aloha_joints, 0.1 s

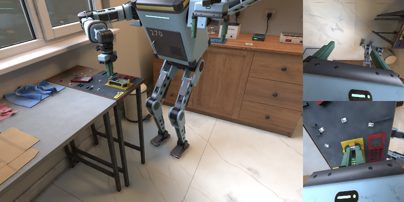R joints 112 36 -96 113 -99 83 -27, 447 -133 827, 0 0 -100, -97 -24 0, 13. L joints 32 117 13 117 122 -92 30, 366 415 1093, 0 0 -100, 0 -100 0, 110. Torso joints 386. Base. Camera 1106 766 1288, -64 -56 -52, -65 76 -3
[0.561, 2.047, 0.231, 2.040, 2.125, -1.603, 0.519, 1.00, 1.948, 0.626, -1.680, 1.965, -1.731, 1.446, -0.463, 0.12, 0.386, 0.000, 0.000, 0.000]

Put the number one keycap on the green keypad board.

[0.562, 2.046, 0.231, 2.041, 2.125, -1.603, 0.520, 1.00, 1.938, 0.469, -1.668, 1.879, -1.729, 1.461, -0.374, 0.11, 0.386, 0.000, 0.000, 0.000]
